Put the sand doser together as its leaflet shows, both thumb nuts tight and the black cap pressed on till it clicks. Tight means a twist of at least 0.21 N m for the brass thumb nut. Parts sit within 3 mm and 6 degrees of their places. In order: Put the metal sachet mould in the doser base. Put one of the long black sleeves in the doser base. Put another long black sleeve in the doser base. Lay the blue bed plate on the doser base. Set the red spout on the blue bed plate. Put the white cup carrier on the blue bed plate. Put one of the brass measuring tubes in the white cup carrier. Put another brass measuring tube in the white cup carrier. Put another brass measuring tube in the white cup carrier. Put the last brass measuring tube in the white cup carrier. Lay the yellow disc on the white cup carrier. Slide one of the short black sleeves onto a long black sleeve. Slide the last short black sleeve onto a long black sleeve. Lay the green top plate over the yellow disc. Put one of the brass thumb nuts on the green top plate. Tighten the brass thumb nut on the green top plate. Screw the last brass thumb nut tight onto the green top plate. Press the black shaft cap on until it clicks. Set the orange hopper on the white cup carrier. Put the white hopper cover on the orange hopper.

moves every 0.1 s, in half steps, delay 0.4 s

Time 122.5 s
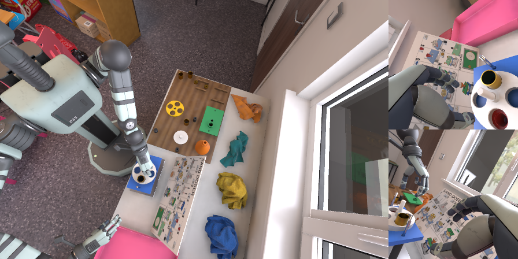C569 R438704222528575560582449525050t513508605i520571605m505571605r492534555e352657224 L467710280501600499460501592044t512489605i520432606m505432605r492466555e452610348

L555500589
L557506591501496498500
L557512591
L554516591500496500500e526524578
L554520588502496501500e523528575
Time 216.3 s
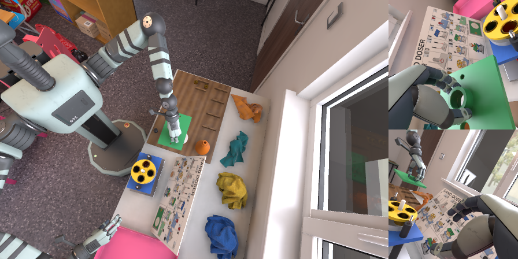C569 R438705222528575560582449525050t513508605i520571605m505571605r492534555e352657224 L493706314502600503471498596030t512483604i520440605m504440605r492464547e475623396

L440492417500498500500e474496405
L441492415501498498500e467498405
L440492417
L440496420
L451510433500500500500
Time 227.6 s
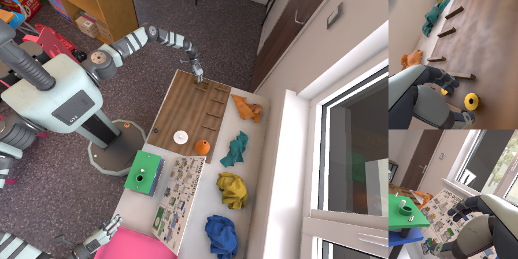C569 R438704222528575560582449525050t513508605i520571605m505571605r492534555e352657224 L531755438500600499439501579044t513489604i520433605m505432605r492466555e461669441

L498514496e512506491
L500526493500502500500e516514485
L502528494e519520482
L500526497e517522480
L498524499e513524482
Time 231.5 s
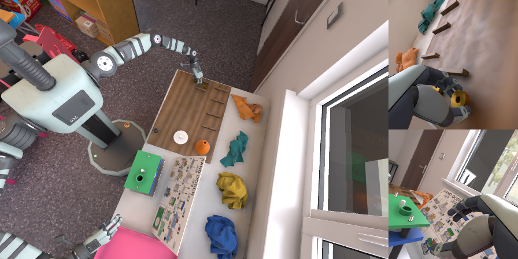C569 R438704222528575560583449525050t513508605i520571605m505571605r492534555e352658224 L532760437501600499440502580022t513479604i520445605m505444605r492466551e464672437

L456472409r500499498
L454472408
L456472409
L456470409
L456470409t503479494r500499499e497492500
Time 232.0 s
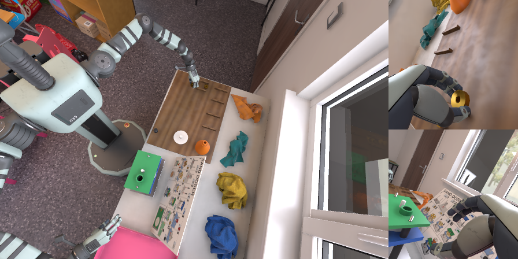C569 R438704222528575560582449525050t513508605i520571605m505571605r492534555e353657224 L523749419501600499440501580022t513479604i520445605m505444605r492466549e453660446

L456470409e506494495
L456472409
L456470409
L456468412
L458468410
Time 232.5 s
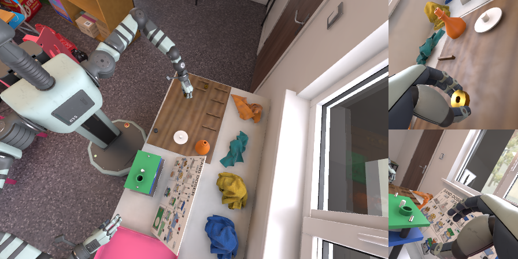C569 R438704222528575560582449525050t513508605i520571605m505571605r492534555e352657224 L512742393501600499440501580022t513479604i520445605m505444605r492465547e449657448

L458468410
L456468409
L456468409
L456466409
L455466411
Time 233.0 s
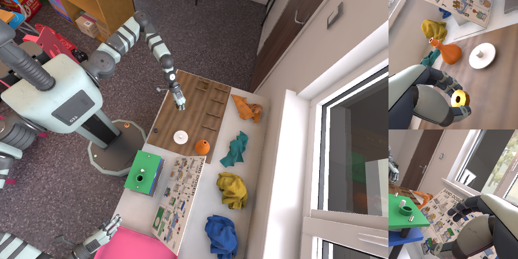C569 R438704222528575560582449525050t513508605i520571605m505571605r492534555e352657224 L500734368501600499440501580022t513479604i520445605m505444605r492464546e454660445

L456466412
L456466412
L455464411
L455464411e555462364
L456464412e535434368
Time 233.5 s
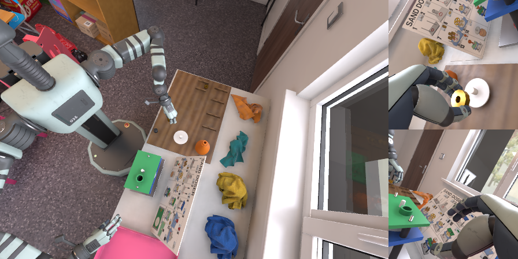C569 R438704222528575560582449525050t513508605i520571605m505571605r492534555e352657224 L489725343501600499440502580022t513479604i520445605m505444605r492464546e472668430

L455464413e517424375
L455464413e499420379
L454464412e483412387
L458476420e474426402
L467496435e472450424
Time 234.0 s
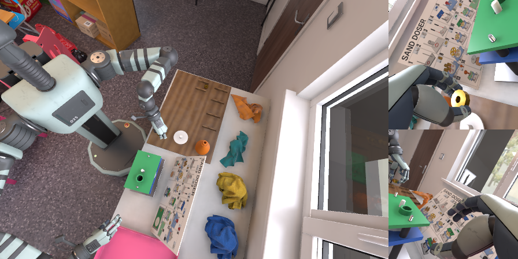C569 R438705222528575560582449525050t513508605i520571605m505571605r492534555e352658224 L477715318501600499440501580022t513479604i520445605m505444605r492464546e488661396

L477516458e478470446
L491530486e491494473
L499526502
L499512504
hold
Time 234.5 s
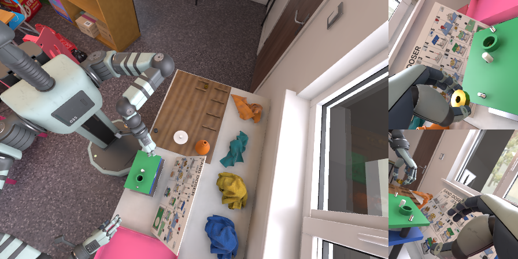C569 R438705221528575560582449525050t513508605i520571605m505571605r492534555e352657224 L467709296501600500440501580022t513479604i520445605m505444605r492464546e484641367

hold
hold
L500500503
hold
L499506504502500501500
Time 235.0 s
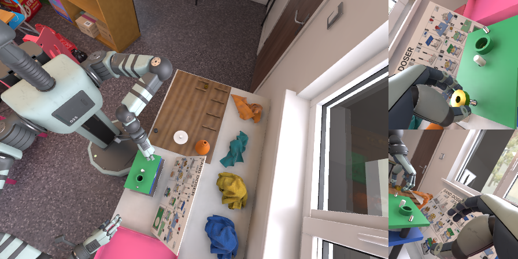C569 R438704222528575560582449525050t513508605i520571605m505571605r492534555e352657224 L466714294501600499440501580022t513479604i520445605m505444605r492464546e482640363

L498512503
L497512500500500503500
L497510500
L498508503
L499508504
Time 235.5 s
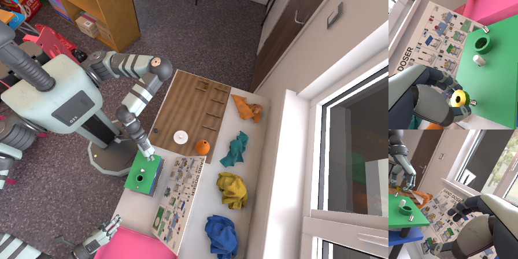C569 R438705222528575560582449525050t513508605i520571605m505571605r492534555e352657224 L466715294501600500440500580022t513479604i520445605m505444605r492464546e483641363

L499512504
L500514503
L500510503
hold
L499502504
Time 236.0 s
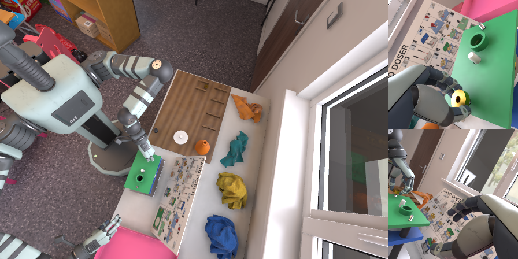C569 R438705222528575560582449525050t513508605i520571605m505571605r492534555e352657224 L465718293499600500440499580022t513479604i520445605m505444605r492464546e483643362

hold
L499502504500506500500
L499502504500530500500
L500502503500550500500
L502502504500538500500
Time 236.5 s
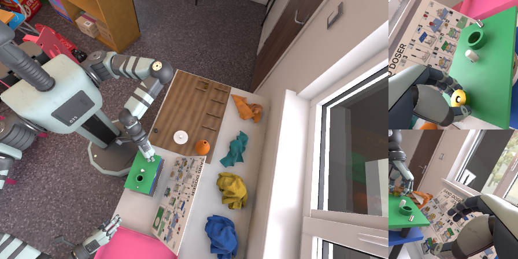C569 R438705222528575560582449525050t513508605i520571605m505571605r492534555e352657224 L465720293500600500440500580022t513479605i520444605m505444605r492464546e483644362

hold
hold
hold
Lt500484496i498509498m500506498
Lt500495499i499503499m500502499
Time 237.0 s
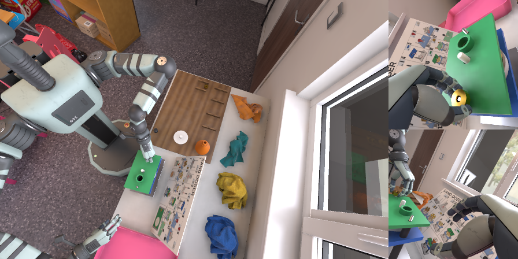C569 R438704222528575560582449525050t513508605i520571605m505571605r492534555e352657224 L465720293500600500463500593022t515479605i520444605m505444605r492464546e486647371

Lt500501500i500499500m500499500
L499502504
Li500499500m500499500
Lt500501500i500499500m500499500
Lt500503500i500497500m500497500
Lt500504500i500497500m500497500
Lt500502500
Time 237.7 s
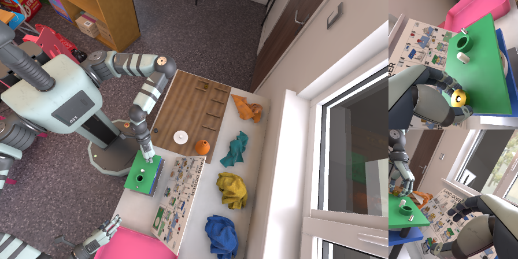C569 R438705222528575560582449525050t513508605i520571605m505571605r492534555e352657224 L465720293500600500463500593026t515481605i520442605m505443605r492464546e486647371

Lt499500500r500501504
L496498505t498499500
L484500518498500499500r500500505
L472502524r500501505e503508502
L466502499498502499500e496504475
L469502471500502500500i499504500m501508499e489500449
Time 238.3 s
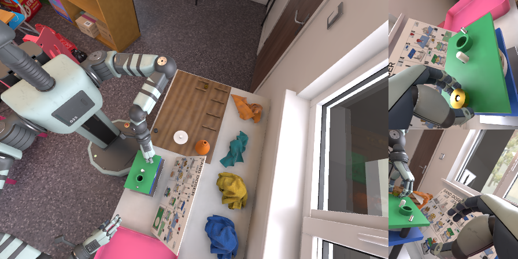C569 R438704222528575560582449525050t513508605i520571605m505571605r492534555e352657224 L465721293500600501463499593032t515484605i520439605m505439605r492464547e486648371

L503500462i499502500m501510499
L542500474m500503500r500500501
L561502506m499500500
L561500536m500498500
L539500552t490494499i500499500
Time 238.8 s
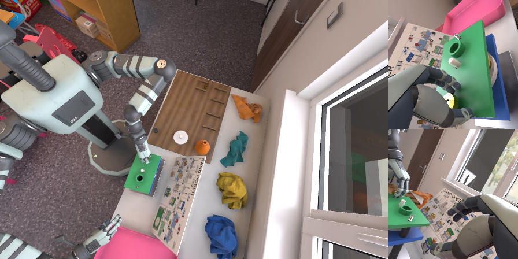C569 R438704222528575560582449525050t513508605i520571605m505571605r492534555e352657224 L460721292501600499463501593033t513483605i520439605m505437605r492466554e485647366

L501500548t492491499
L458498526t497497500
L433496499t499500500e494492455
L433498469i501504499
L449500454t501501500i501512499
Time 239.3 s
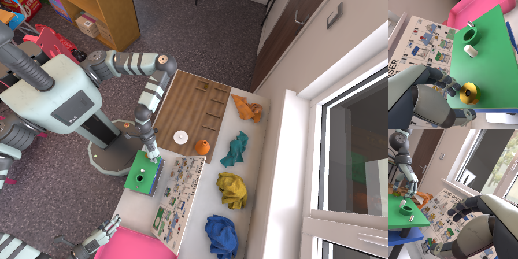C569 R438704222528575560582449525050t513508605i520571605m505571605r492534555e352657224 L471721295501600499463501593033t515485605i520439606m505439605r492466555e487649376

L495500461t501500500i501507499m501508499
L540498477i501501500m500503500
L562500507m500501500
L563502535
L540500550t493495500i500499500m500499500e511514561
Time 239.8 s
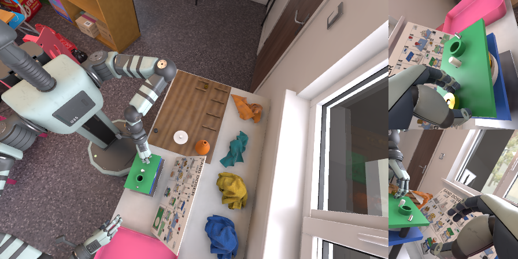C569 R438705221528575560582449525050t513508605i520571605m505571605r492534555e352657224 L460721292501600499463501593032t512483604i519438605m505437605r492466555e485647366

L499500547t492492499
L458498526t497497500
L433496499t498499500
L433498469
L451500455t501501500i501512500
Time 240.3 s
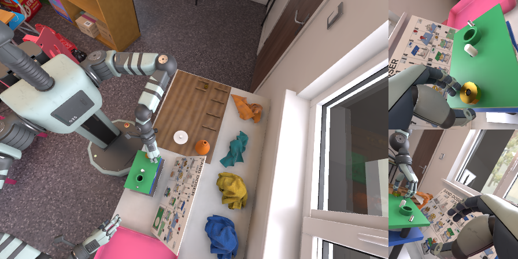C569 R438704222528575560582449525050t513508605i520571605m505571605r492534555e352657224 L471721295501600499463501593033t515485605i520439605m506439605r492466555e487650376

L495498461i500506500m501508499
L541498476i500501500m500503499
L564502508m500501500e515520544
L563502535t498499500e516520562
L540500550e511512561
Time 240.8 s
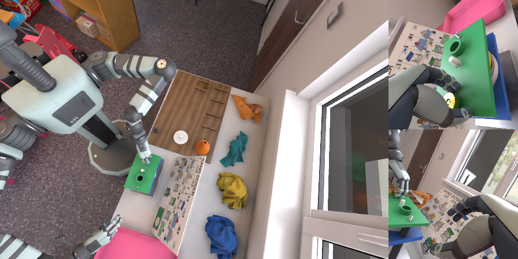C569 R438705221528575560582449525050t513508605i520571605m505571605r492534555e352657224 L460721292501600500463501593032t512482605i520438605m505437606r492466555e485647366

L498500546t492491499
L455498526t498497499
L433496499t500499500
L433498469t501501500
L451500455i501512499
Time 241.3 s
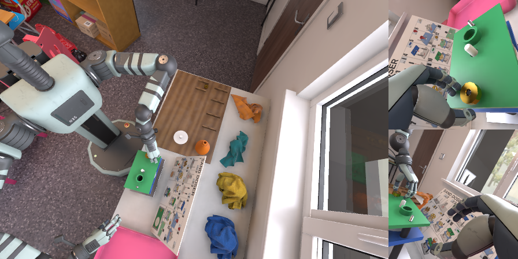C569 R438704222528575560582449525050t513508605i520571605m505571605r492534555e352657224 L471721295500600499463501593033t514485605i520439605m505439605r492466555e487650376

L495500464m501507498
L540498477i500501500
L562500507i500499500m500501500e515522544
L562502534m500499500
L540502550t493495500
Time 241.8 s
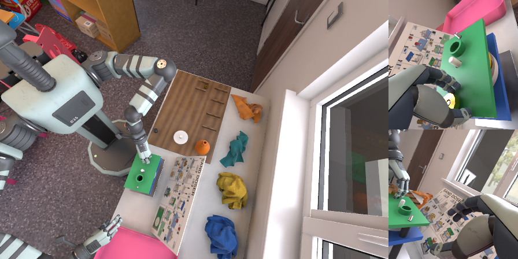C569 R438705221528575560582449525050t513508605i520571605m505571605r492534555e352657224 L460721292501600500463501593032t512482604i520438605m505437606r492466555e485647366

L499500547t492492499
L456498525t498497499
L433496499t499499500
L435498471
L451500455i501511499m500502500
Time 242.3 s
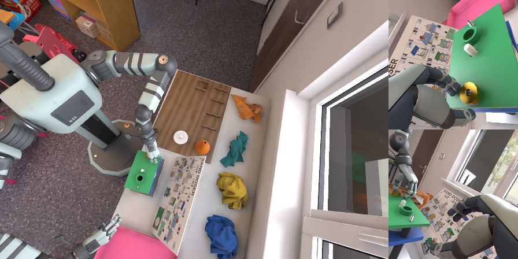C569 R438704222528575560582449525050t513508605i520571605m505571605r492534555e352657224 L471722295501600499463501593033t515485605i520439605m505439605r492466555e487650376

L496500462m501507499
L540498477i500501500e507518510
L562500507m500501500e514524541
L562502534
L540502550
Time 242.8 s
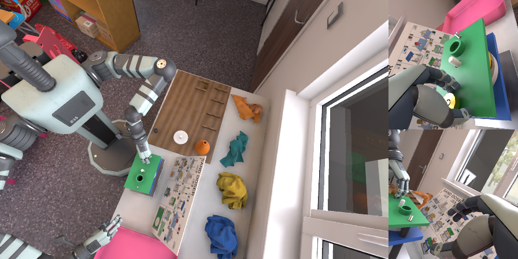C569 R438705221528575560582449525050t513508605i520571605m505571605r492534555e352657224 L460722292501600499463501593032t513482604i520438605m505437605r492466555e485646366

L499500547t492491499
L458498526t498497499
L433498499t499500500
L433498469t501501500
L451500455i502511500
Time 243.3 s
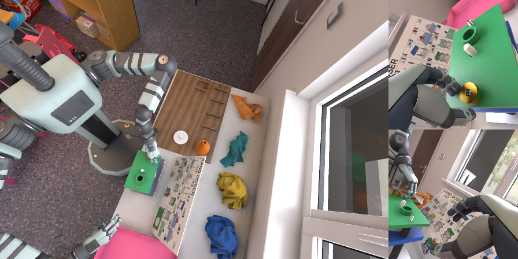C569 R438704222528575560582449525050t513508605i520571605m505571605r492534555e352657224 L471722295501600499463501593033t514485605i520439605m505439605r492466555e487650376

L493500462i501506500m501507499
L540500477i500501500e507518508
L562500507e515522544
L562500534t498499500m500499500
L540500550m500499500
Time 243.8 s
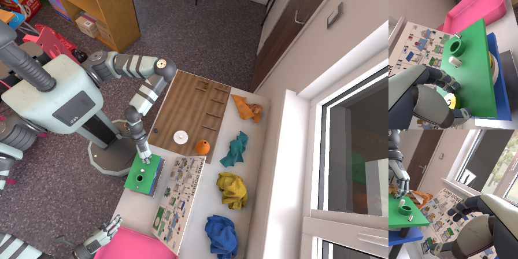C569 R438705221528575560582449525050t513508605i520571605m505571605r492534555e352657224 L460722292501600499463501593032t513482604i520438605m505437605r492466555e485646366

L499500547t492492499
L458500526t498497500
L433498499t500499500
L433500469
L451500455i502512499
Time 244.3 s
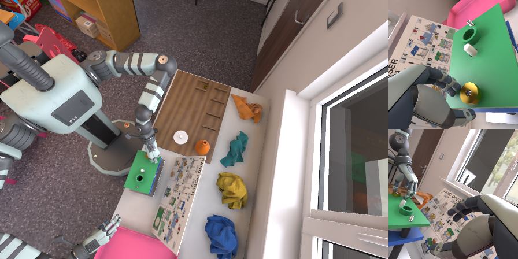C569 R438704222528575560582449525050t513508605i520571605m505571605r492534555e352657224 L471722295501600499463501593033t514485605i520439605m505439605r492466555e487650376

L493500462m501507499e497512470
L540500477t500501500i500501500m501503500
L562502507m500501500
L563500533
L540500550t491497500
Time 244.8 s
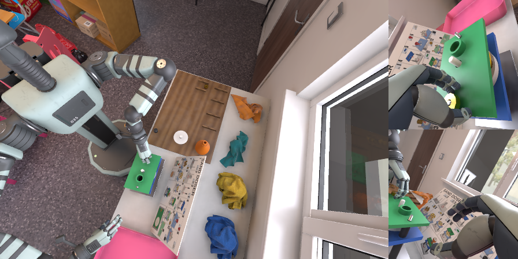C569 R438705221528575560582449525050t513508605i520571605m505571605r492534555e352657224 L460722292501600499463501593032t512482604i520438605m505437605r492466555e485646366

L501500546t495488498i500503499m500503499
L473500512t499497500i500499500m500499500
L462500477i500499500
L469498474
L484500491
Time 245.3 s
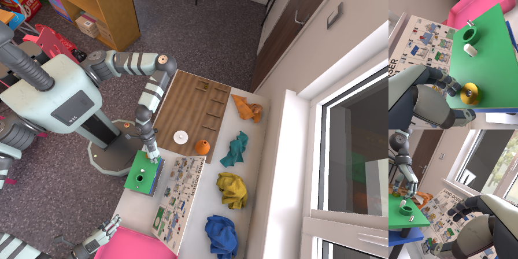C569 R438704222528575560582449525050t513508605i520571605m505571605r492534555e352657224 L471722295501600499463501593033t514485605i520439605m505440605r492466555e487649376

hold
Li501500500
L498500506
L487498518e502506504
L474498525
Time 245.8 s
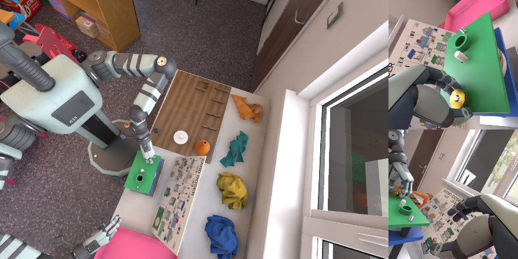C569 R437705221528575560582449525050t513508605i520571605m505571605r492534555e352657224 L465722293501600499463501593031t513482605i520439605m505439605r492466555e486647371

L467498500m501502500
L470500470i499504500m501508499
L503500462m501510499
L542500474m500506499
L561500506m500501500
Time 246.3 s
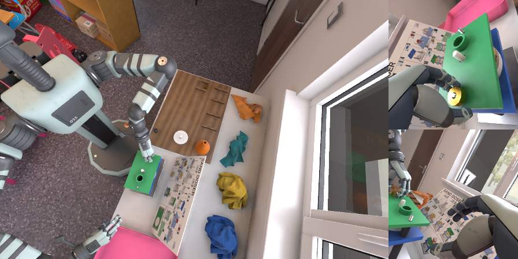C569 R438705221528575560582449525050t513508605i520571605m505571605r492534555e352657224 L463721295501600499463502593036t513482605i521435605m505432606r492466555e486648372

L562500534m500498500
L540500550t492494499e511514561
L498500549t492491499
L456498525t497497500
L433498499t499500500
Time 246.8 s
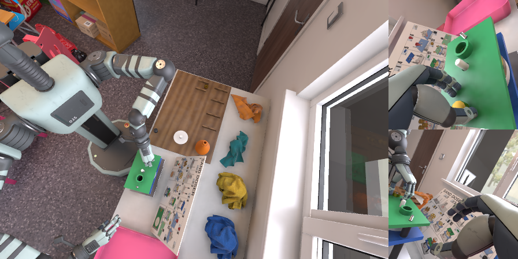C569 R437704221528575560582449525050t513508605i520571605m505571605r492534555e352657224 L466721290500600500463500593035t523488605i520439605m506442605r492466555e486648369

L433500469
L451500455i502511499
L492500461i500506499m501506499
L538500476i500501500m500503500e507518508
L564500508m500501500e515522544
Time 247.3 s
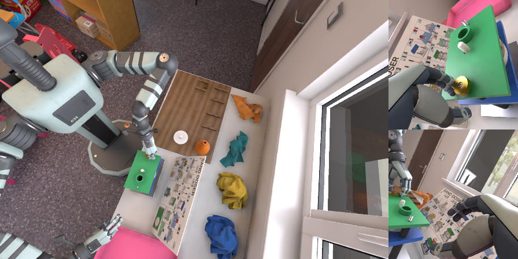C569 R439705222528575560583449525050t513508605i520571605m505571605r492534555e352657224 L466721297501600499462502592036t512482605i518429606m505438605r492466555e487647374

L565500534
L541500549t490494500m500499500
L497500548t493492499
L455498526t498498500
L433498499t500499500
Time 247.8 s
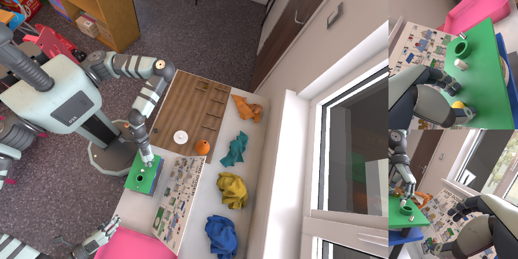C569 R437704222528575560582449525050t513508605i520571605m505571605r492534555e352657224 L466721290500600500463500593036t522488605i520439605m505440605r492466555e486648369

L433498469t501501500
L449500454i502510499
L487500458i501508499m501504499e497512465
L536498475i500502499m501503499
L562502507i500499500m500501500
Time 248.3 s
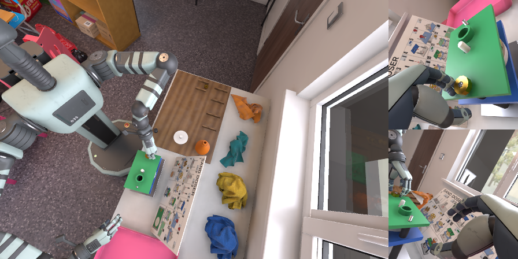C569 R438705222528575560583449525050t513508605i520571605m505571605r492534555e352657224 L466721297501600499462502592035t512482605i518430606m505439605r492466555e487647374

L563502535t498498500
L541502551
L501498548t490491499
L458498526t498497499
L433498499t500499500e492492454
